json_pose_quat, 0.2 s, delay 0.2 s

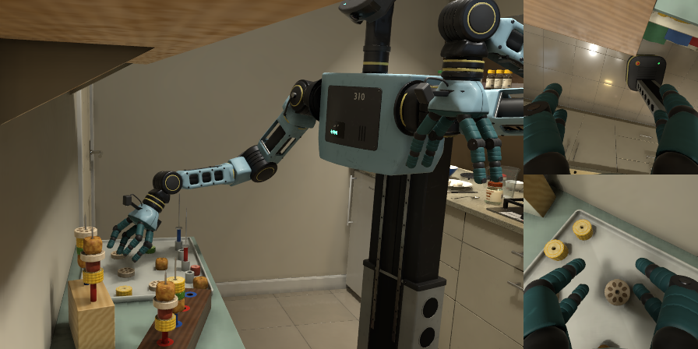R 570 -353 82, 62 18 -77, 28 -96 0, 59, tips 19 -38 131, 19 37 131, -19 37 131, -19 -37 131. L 272 433 428, 0 0 -100, 0 -100 0, 112, tips 19 66 131, 19 -66 131, -19 -66 131, -19 66 131. Base. Camera 937 972 548, -50 -85 -18, -86 50 4
{"right": {"position": [0.570, -0.353, 0.082], "rotation": [0.049, -0.931, -0.132, -0.337], "gripper": 0.059, "thumb": [0.019, -0.038, 0.131], "index": [0.019, 0.037, 0.131], "middle": [-0.019, 0.037, 0.131], "ring": [-0.019, -0.037, 0.131]}, "left": {"position": [0.272, 0.433, 0.428], "rotation": [0.001, 1.000, 0.000, -0.001], "gripper": 0.112, "thumb": [0.019, 0.066, 0.131], "index": [0.019, -0.066, 0.131], "middle": [-0.019, -0.066, 0.131], "ring": [-0.019, 0.066, 0.131]}, "base": [0.000, 0.000, 0.000]}

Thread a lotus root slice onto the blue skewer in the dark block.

{"right": {"position": [0.571, -0.366, 0.080], "rotation": [0.042, -0.932, -0.123, -0.339], "index": [0.019, 0.038, 0.131]}, "left": {"position": [0.272, 0.434, 0.428]}}
